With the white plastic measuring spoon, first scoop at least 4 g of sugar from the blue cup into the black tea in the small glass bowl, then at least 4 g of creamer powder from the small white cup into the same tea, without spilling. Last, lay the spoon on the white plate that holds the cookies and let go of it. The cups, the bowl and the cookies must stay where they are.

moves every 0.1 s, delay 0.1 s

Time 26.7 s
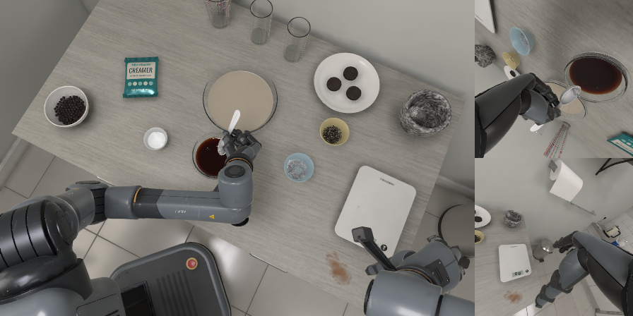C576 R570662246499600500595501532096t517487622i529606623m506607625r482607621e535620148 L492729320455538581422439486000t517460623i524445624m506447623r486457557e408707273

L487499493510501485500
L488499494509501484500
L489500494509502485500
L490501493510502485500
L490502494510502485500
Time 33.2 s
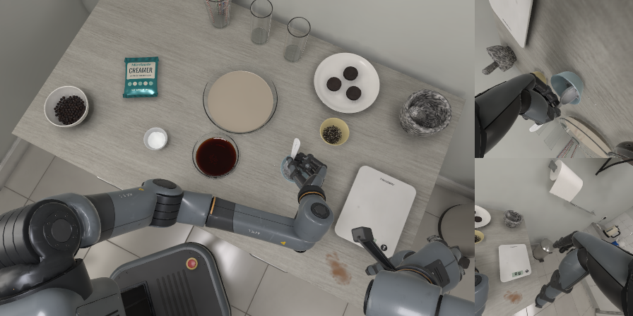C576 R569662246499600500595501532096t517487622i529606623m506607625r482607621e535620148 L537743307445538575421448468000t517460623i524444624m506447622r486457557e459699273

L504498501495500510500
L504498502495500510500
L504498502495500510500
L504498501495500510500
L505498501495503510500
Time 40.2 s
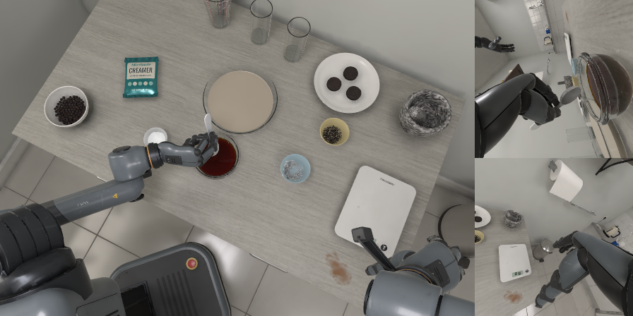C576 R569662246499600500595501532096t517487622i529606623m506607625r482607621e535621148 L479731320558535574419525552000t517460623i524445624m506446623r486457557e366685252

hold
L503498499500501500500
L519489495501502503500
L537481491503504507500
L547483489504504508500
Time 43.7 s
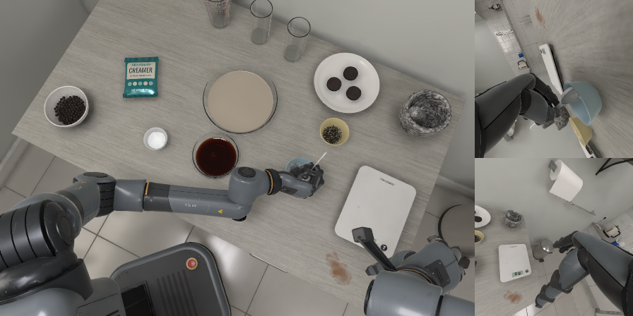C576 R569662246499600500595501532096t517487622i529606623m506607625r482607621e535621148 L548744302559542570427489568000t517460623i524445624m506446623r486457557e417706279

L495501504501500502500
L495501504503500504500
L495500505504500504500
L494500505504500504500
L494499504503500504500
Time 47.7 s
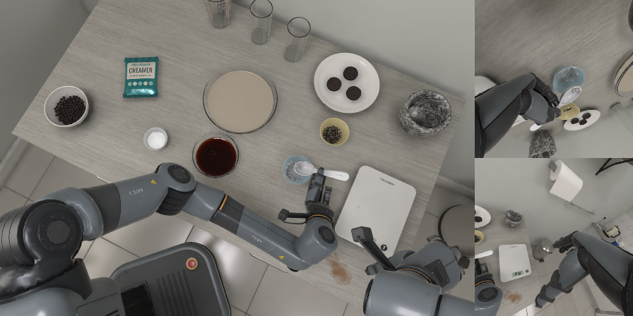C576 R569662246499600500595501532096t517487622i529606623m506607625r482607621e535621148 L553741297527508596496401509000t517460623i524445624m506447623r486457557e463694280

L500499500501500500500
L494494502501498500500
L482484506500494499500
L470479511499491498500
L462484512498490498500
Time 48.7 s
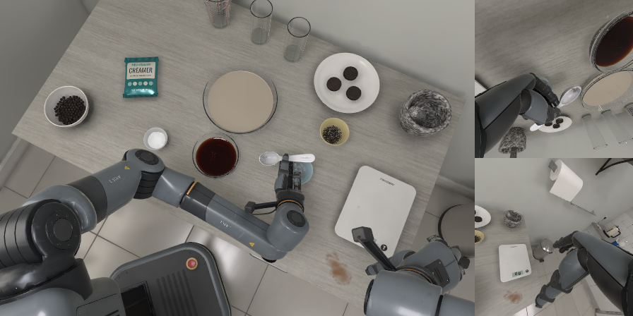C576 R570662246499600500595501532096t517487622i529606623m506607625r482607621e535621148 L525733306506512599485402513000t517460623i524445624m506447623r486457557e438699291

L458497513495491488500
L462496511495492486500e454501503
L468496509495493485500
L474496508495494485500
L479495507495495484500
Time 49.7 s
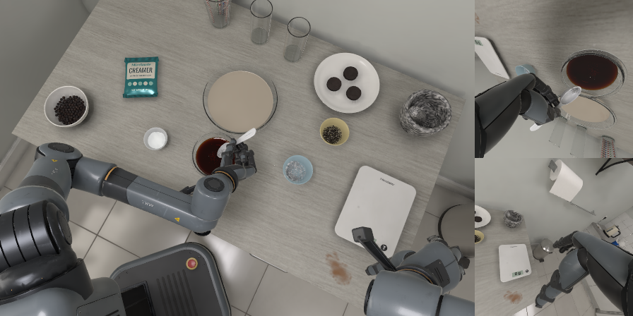C576 R569662246499600500595501532096t517487622i529606623m506607625r482607621e535621148 L496729315500535594433431526000t517460623i524445624m506447623r486457557e395693292

L488499507490499485500
L488500506490499485500
L489500506491499485500
L490500507491498485500
L490501507490498485500
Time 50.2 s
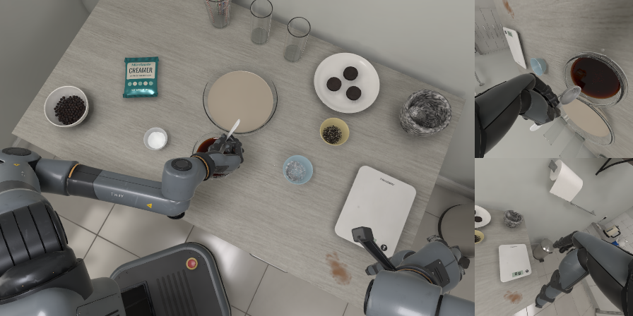C576 R569662246499600500595501532096t517487622i529606623m506607625r482607621e535621148 L490729318510551586416458534000t517460623i524444624m506447623r486457557e378686286

L490502506490497485500
L490503506491497486500
L490503506492497485500
L491503506492496485500
L491503505492496485500
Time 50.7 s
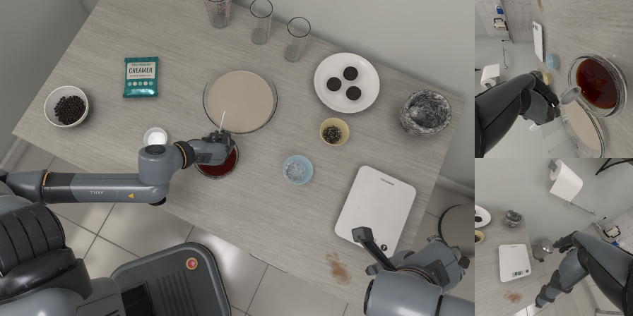C576 R569662246499600500595501532096t517487622i529606623m506607625r482607621e535621148 L485731321521561577406490533000t517460623i524444624m506447623r486457557e368684272

L490503505492496485500
L490504505492496485500
L490504505492495485500
L492504503493496488500
L496502501497498494500
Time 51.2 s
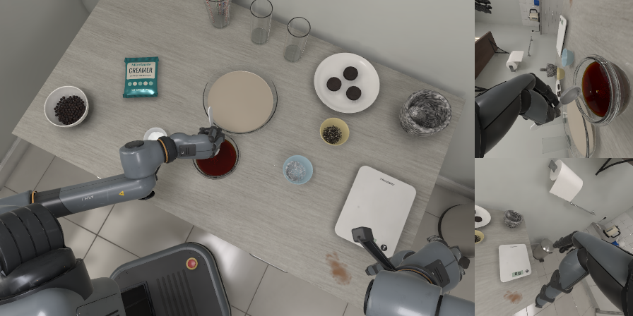C576 R569662246499600500595501532096t517487622i529606623m506607625r482607621e535621149 L480733324533565569405522524000t517460623i524444624m506447623r486457557e366686257

hold
hold
L500500500500500500500
hold
hold
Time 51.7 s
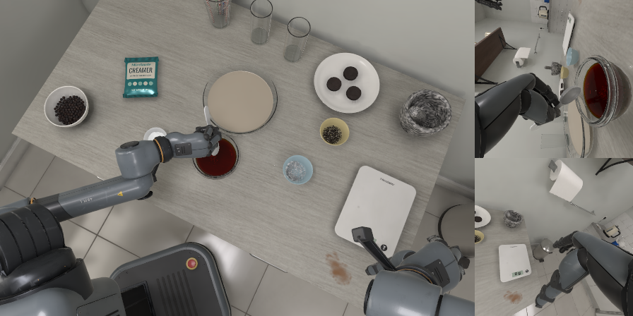C576 R569662246499600500595501532096t517487622i529606623m506607625r482607621e535621148 L479733324534565568406525523000t517460623i524444624m506447623r486457557e366686256

hold
hold
hold
hold
hold
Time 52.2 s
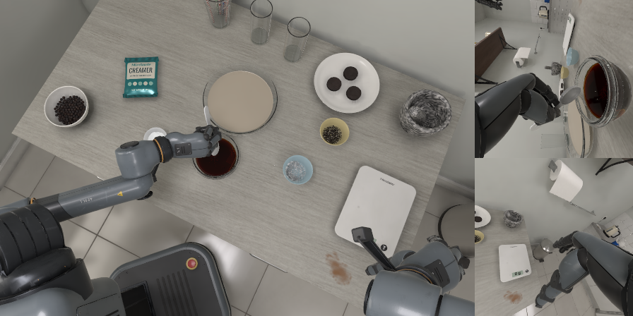C576 R569662246499600500595501532096t517487622i529606623m506607625r482607621e535621148 L479733324534565568406525523000t517460623i524444624m506447623r486457557e366686256

hold
hold
hold
hold
hold
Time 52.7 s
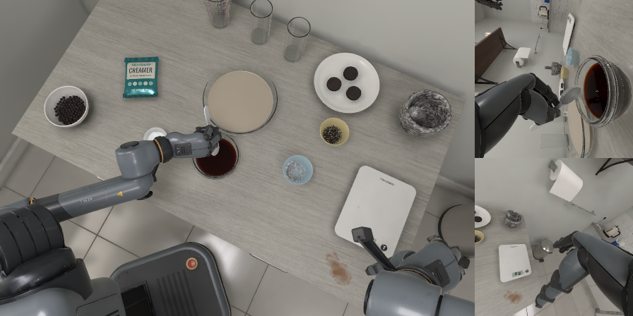C576 R569662246499600500595501532096t517487622i529606623m506607625r482607621e535621148 L479733324534565568406525523000t517460623i524444624m506447623r486457557e366686256

L510493501496496506500
L521486500493491511500
L532486498494488512500
L540489496496486512500
L546491492497484510500
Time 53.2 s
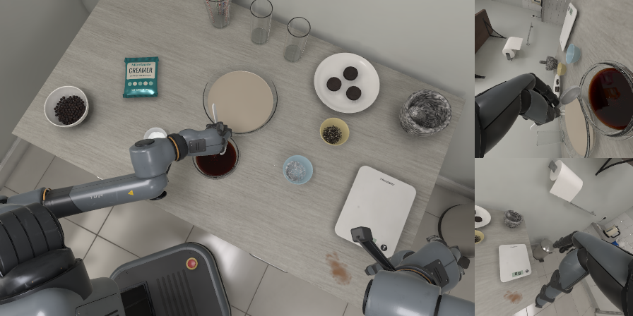C576 R569662246499600500595500532096t517487622i529606623m506607625r482607621e535621148 L489729324514574566401512508000t517460623i524444624m506447623r486457557e379695267

L549494490499483509500
L550496489502483508500
L549498488504483507500
L546500487506484506500
L544501487508485506500e563501508
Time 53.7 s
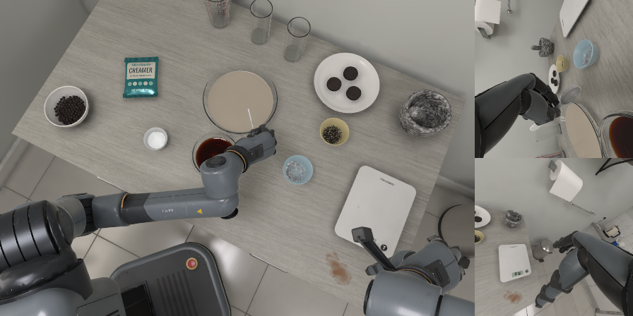C576 R570662246499600500595500532096t517487622i529606623m506607625r482607621e535621148 L515727318482572567403497477000t517460623i524444624m506447623r486457557e419710267

L540503487509485506500e558494515
L536504488510485505500e556489512
L533505487510487505500e553487506
L529507487511488506500e550484503
L522509488512488506500t502489496m500505497e545484496
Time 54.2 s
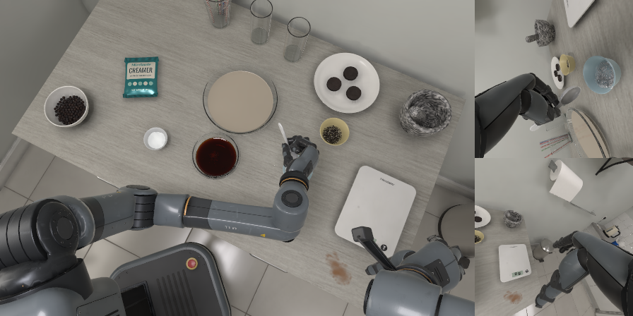C576 R570662246499600500595500532096t517487622i529606623m506607625r482607621e535621149 L535728311455555570414494450000t517460623i524444624m506447623r486457557e450704272

L516510490512490506500
L508507494508495504500
L502502498
hold
hold
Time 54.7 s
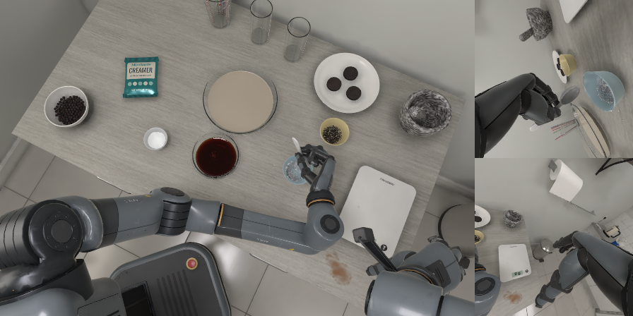C576 R570662246499600500595501532096t517487622i529606623m506607625r482607621e535621148 L540731308443541572421496439000t517460623i524444624m506447623r486457557e461699269

hold
hold
L500517501500500499500
L501531503500500498500
L501529502
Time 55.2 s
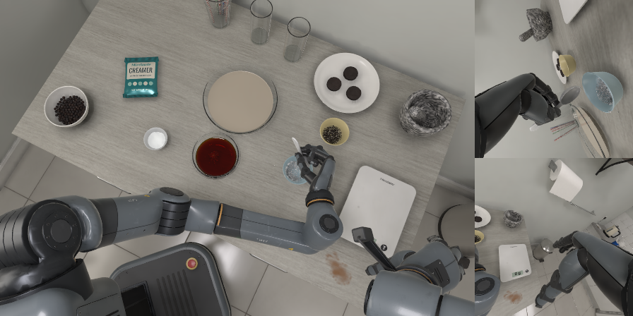C576 R569662246499600500595501532096t517487622i529606623m506607625r482607621e535621148 L540736308444542571421497439000t517460623i524444624m506447623r486457557e461700268

L502519501
L505509503
L508503506
L505502504
L500503501499500501500
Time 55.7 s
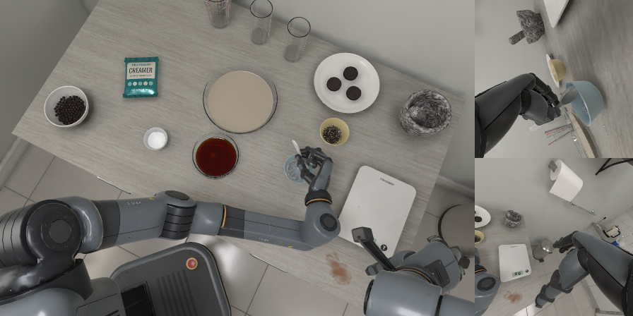C576 R569662246499600500595501532096t517487622i529606623m506607625r482607621e535621148 L543743310444542572420498439000t517460623i524444624m506446623r486457557e465698267

L498504499498501503500
L497503498497501504500
L497502497496500504500
L497501497496500505500
L496500496496500505500
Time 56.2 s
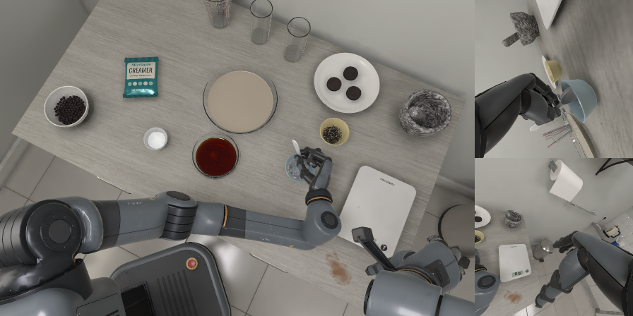C576 R569662246499600500595501532096t517487622i529606623m506607625r482607621e535621148 L541745309442542570420489440000t517460623i524444624m506446623r486457557e464698266

L495500496496500505500
L494500496496500505500
L494499495496499504500
L494499495497499503500
L495499496498500503500
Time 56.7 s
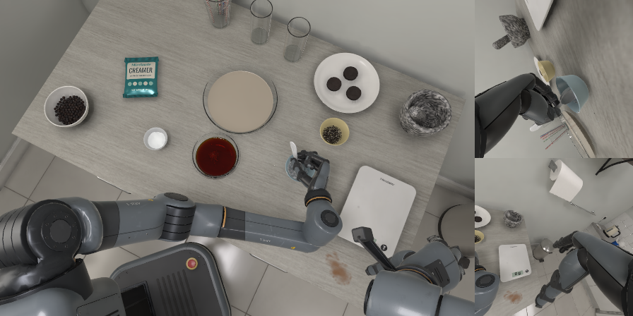C576 R569662246499600500595501532096t517487622i529606623m506607625r482607621e535621148 L539745307438542566422478441000t517460623i524444624m506446623r486457557e463699266

L496499497497500504500
L497498497497500504500
L498498498496500505500
L499498500494500507500
L502498501492500509500
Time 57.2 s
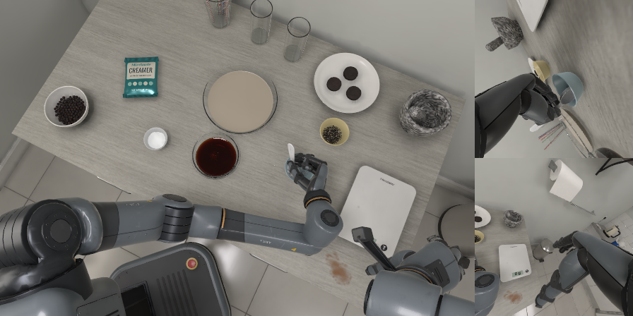C576 R569662246499600500595501532096t517487622i529606623m506607625r482607621e535621148 L537744305435541564424468443000t517460623i524444624m506446622r486457557e464699265

L503498502491500511500
L504498503491500511500
L504499503491500511500t500489496i500506498
L504499503491500511500
L504499503491500510500
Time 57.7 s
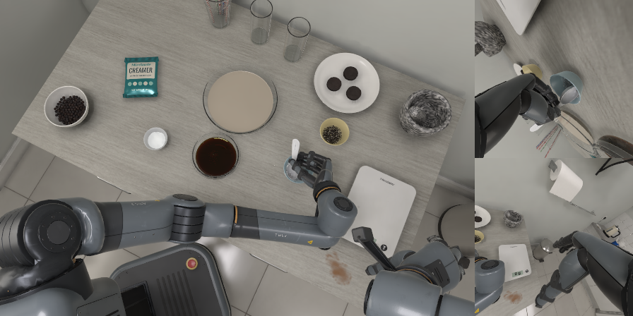C576 R570662246499600500595501532096t517487622i529606623m506607625r482607621e535621148 L538743307427537557433444451000t517460623i524444624m506446623r486457557e473692264

L504499502492502509500
L505499501493505509500
L505499500494508508500
L506499499495510507500
L506499499496510506500
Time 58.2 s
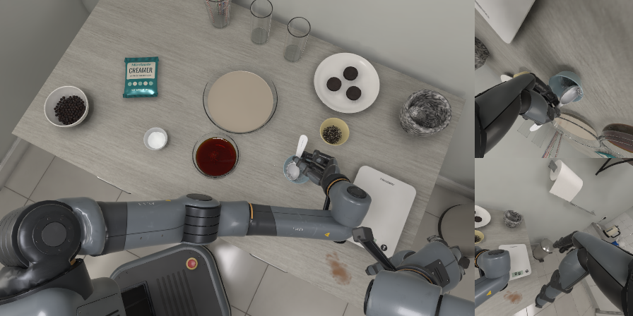C576 R570662246499600500595501532096t517487622i529606623m506607625r482607621e535621148 L541743308426531559441427465000t517460623i524444624m506446623r486457557e479687264

L505499499497509504500
L505499499497509503500
L505499499498509504500
L505499498499510504500
L506498497498511504500
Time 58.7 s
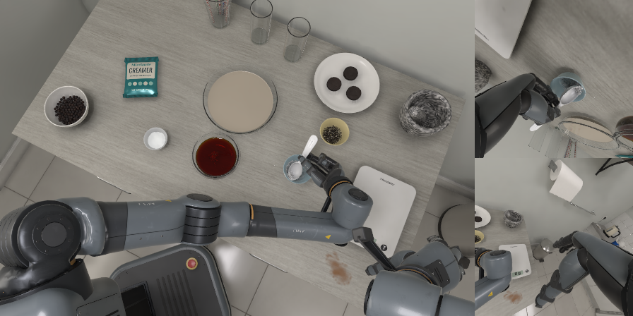C576 R569662246499600500595501532096t517487622i529606623m506607625r482607621e535621148 L544742307435529570443421479000t517460623i524444624m506446623r486457557e478687264

L506498497498512505500
L506498498499512505500
L506499497499513506500
L506499496499513507500
L506498495499513507500
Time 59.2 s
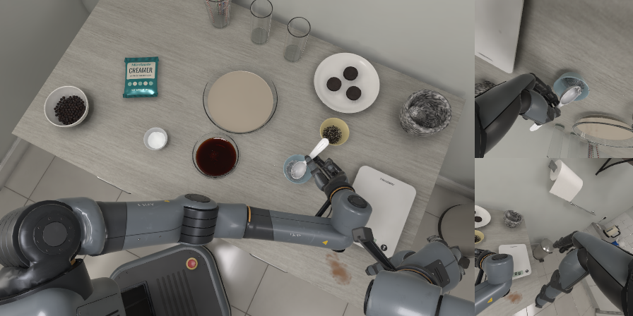C576 R569662246499600500595501532096t517487622i529606623m506607625r482607621e535621148 L548741306451525583448415495000t517460623i524444624m506446623r486457557e476689264

L505498495499513508500
L505499495500514509500
L505500494500514510500
L505500493500514510500
L504500493501514510500
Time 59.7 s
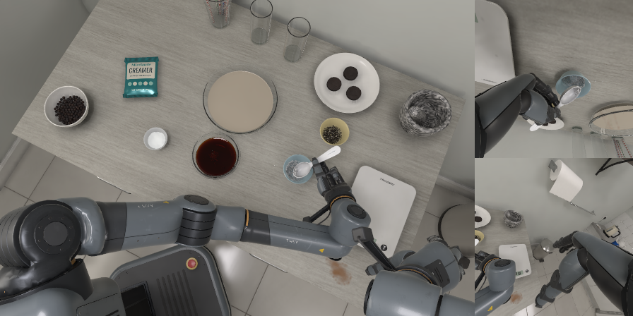C576 R569662246499600500595501532096t517487622i529606623m506607625r482607621e535621148 L552740303470519594464407507000t517460623i524444624m506446623r486457557e475690263

L503500493502514510500
L502500493503514510500
L502500493503514510500
L501500494503513509500
L501500496502508506500
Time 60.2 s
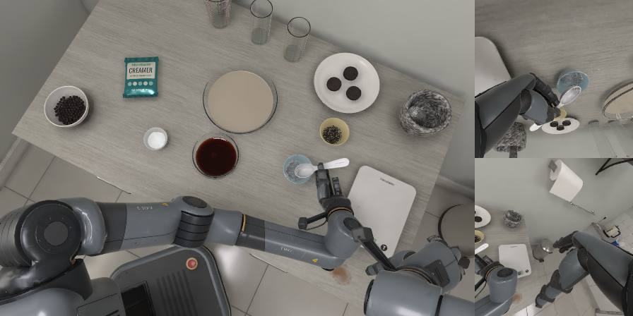C576 R569662246499600500595501532096t517487622i529606623m506607625r482607621e535621148 L554740300494511599484402510000t517460623i524444624m506446623r486457557e473693263

L500500499
hold
hold
hold
hold
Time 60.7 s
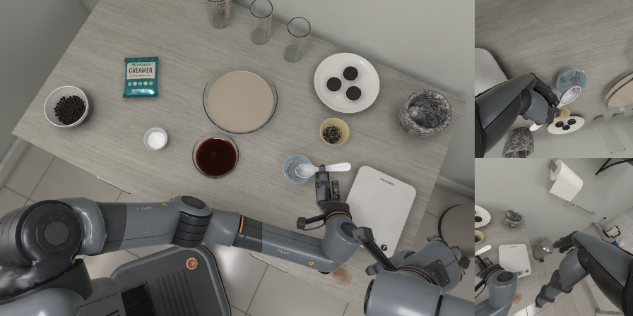C576 R570662246499600500595501532096t517487622i529606623m506607625r482607621e535621148 L555740299498510599488401510000t517460623i524444624m506446623r486457557e472693263

hold
hold
hold
L486488504500498499500
L471478509499496499500
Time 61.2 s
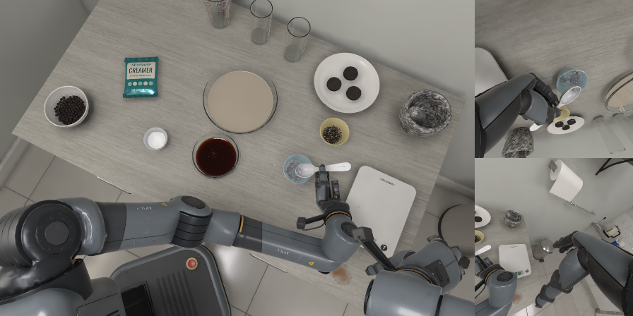C576 R570662246499600500595501532096t517487622i529606623m506607625r482607621e535621148 L554740299498510599488401510000t517460623i524444624m506446623r486457557e470694265

L461482512499495498500
L457489513499495497500
L455493513499496496500
L455496513499496495500
L454497513499495494500
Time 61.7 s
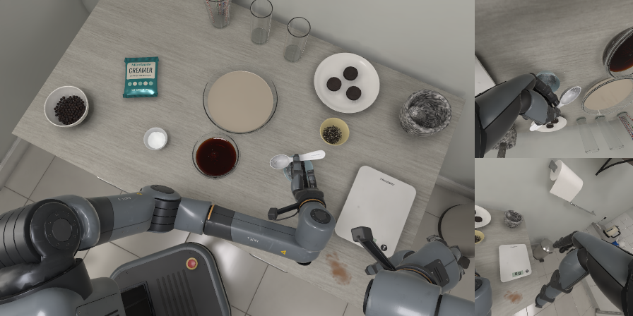C576 R569662246499600500595501532096t517487622i529606623m506607625r482607621e535621149 L532732306491514599481403512000t517460623i524444624m506446623r486457557e447705272

L454498513498495492500
L455498513498495489500
L457497512497496487500
L462496510496496485500
L469496509496497483500
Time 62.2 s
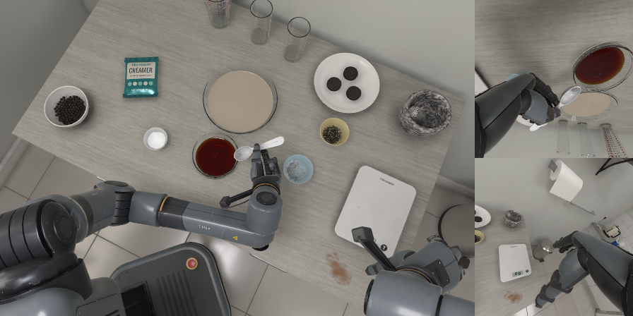C576 R569662246499600500595501532096t517487622i529606623m506607625r482607621e535621148 L507731312487522597461409515000t517460623i524444624m506446623r486457557e420708274

L477496507497498482500
L482495505497498482500
L485495504495498483500
L486497504494499483500
L486498504494500483500
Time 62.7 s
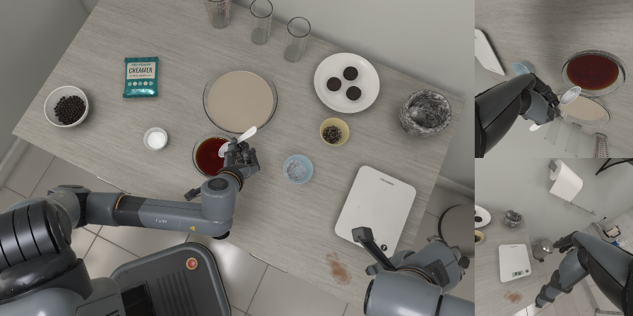C576 R569662246499600500595501532096t517487622i529606623m506607625r482607621e535621148 L496729315492534594432429520000t517460623i524444624m506446623r486457557e398705271

L486498505494500483500
L487499505494500483500
L487500504494499483500
L488500504494499482500
L489501504494499482500
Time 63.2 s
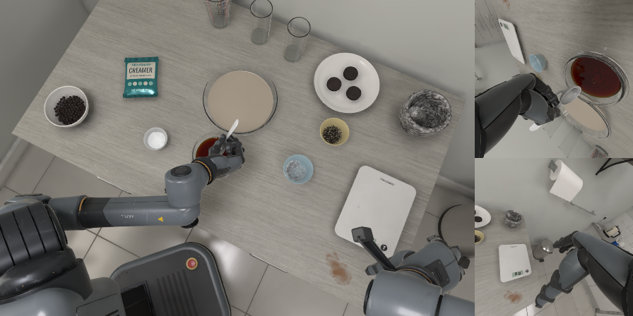C576 R569662246499600500595501532096t517487622i529606623m506607625r482607621e535621148 L489729318504546589413458526000t517460623i524444624m506446623r486457557e381698263

L488502504494499483500
L488502505494499483500
L489502505494498483500
L490502504494498482500
L490503503495498482500
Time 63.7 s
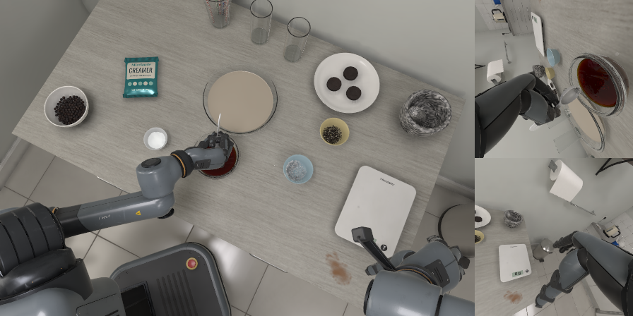C576 R569662246499600500595501532096t517487622i529606623m506607625r482607621e535621148 L484730320518552583404492526000t517460623i524444624m506446623r486457557e373693250

L489503503495498483500
L489503503495498483500t502489497m500505498
L490504503495498484500
L494503502497498490500
L498501501499499496500t501488496i500507498
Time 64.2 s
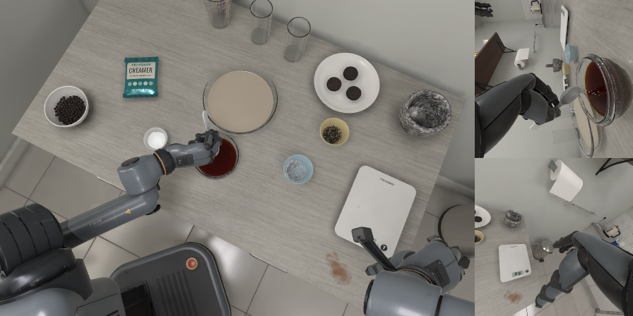C576 R569662246499600500595501532096t517487622i529606623m506607625r482607621e535621149 L478732321531552579405525521000t517460623i524444624m506446623r486457557e374691237

L500500500
hold
hold
hold
hold
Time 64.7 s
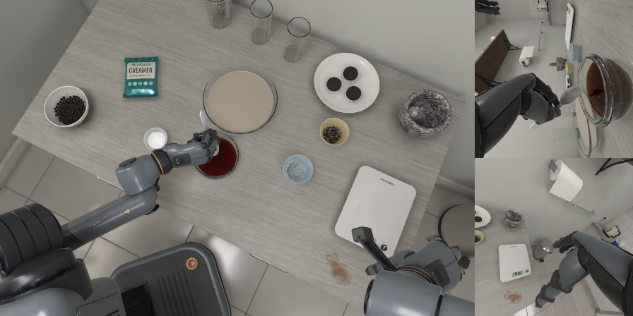C576 R569662246499600500595501532096t517487622i529606623m506607625r482607621e535621148 L478732321532552579406527520000t517460623i524444624m506446623r486457557e374691236

hold
hold
L516490496502504503500
L533481493504507505500
L541483491505507506500
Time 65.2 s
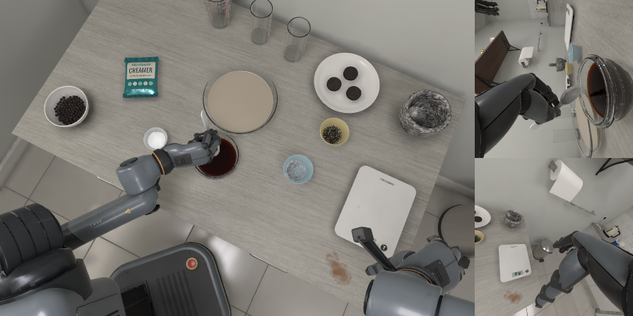C576 R569661246499600500595500532096t517487622i529606623m506607625r482607621e535621148 L483729320533551579406523525000t517460623i524444624m506446623r486457557e374693243

L544489490504507505500
L546493489504506505500
L545496489504506505500
L545498489504506504500
L545500489504506504500
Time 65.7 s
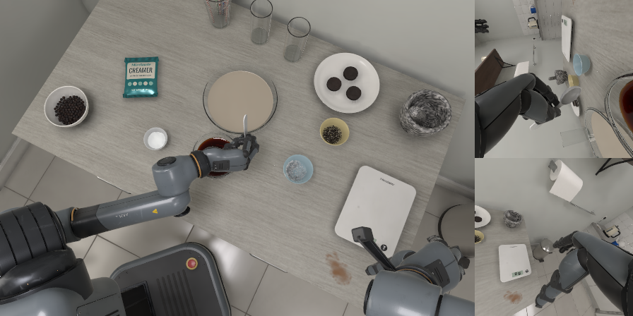C576 R570662246499600500595500532096t517487622i529606623m506607625r482607621e535621148 L508724315538548579408511537000t517460623i524444624m506446623r486457557e387702259

L546501488504506504500
L546502488504506504500
L545504488504506504500
L544507489505507504500
L542512489506507504500
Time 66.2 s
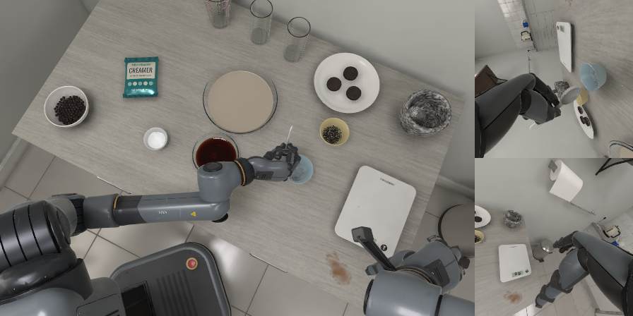C576 R570662246499600500595500532096t517487622i529606623m506607625r482607621e535621148 L534726309543545579412500548000t517460623i524444624m506446623r486457557e408708270

L537516489505507504500
L522511493503505503500
L506504498
L499500499
hold
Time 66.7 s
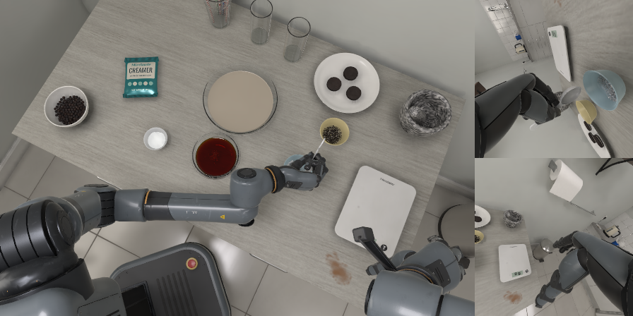C576 R570662246499600500595501532096t517487622i529606623m506607625r482607621e535621148 L547731305547542578416492554000t517460623i524444624m506446623r486457557e418708273

hold
hold
L500517500499497499500
L500532499499494498500
L500530498e506505476
